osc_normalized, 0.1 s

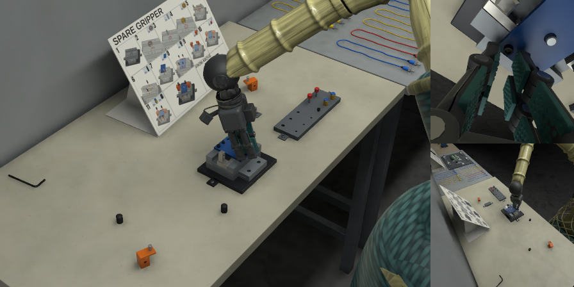R 688 -295 85, -26 -13 -96, 48 -88 0, 16. Base. Camera -110 747 1164, 51 -59 -63, -75 -66 0

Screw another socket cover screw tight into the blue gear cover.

[0.002, -0.003, 0.000, -0.008, 0.007, 0.059, 0.60, 0.000, 0.000, 0.000]
